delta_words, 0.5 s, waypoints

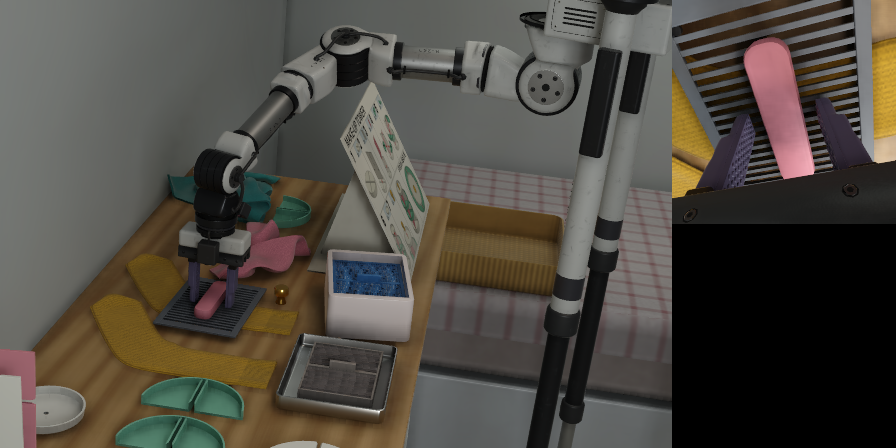R -141 844 1701, -1 100 -1, 98 1 -22, 51. Base. Camera 870, 3 38 93, 100 -8 0

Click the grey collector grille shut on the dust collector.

R up 6 tipaway 0 close 51 B500500500
